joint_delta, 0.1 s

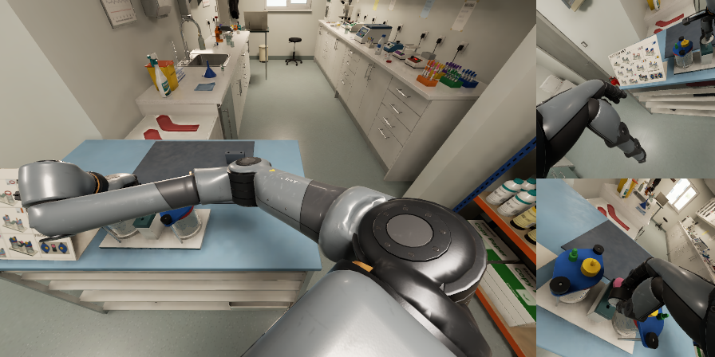R joints 70 13 -64 78 33 -107 106, 625 52 190, 0 1 -100, 77 -63 0, 17, tips 17 30 123, 25 62 125, 6 64 124, -13 42 56. L joints -24 71 65 127 90 -97 16, 371 481 404, 0 0 -100, -100 0 0, 96, tips 17 13 122, 29 -106 123, 6 -107 125, -18 -107 121. Torso joints 732. Base. Head -38 45. Camera 114 -50 629, 56 -44 -71, -62 -79 0

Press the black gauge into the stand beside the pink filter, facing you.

R497499498496502507501485t503523492i499486495m500489496r500500500 L500499500500499501500500 E500500
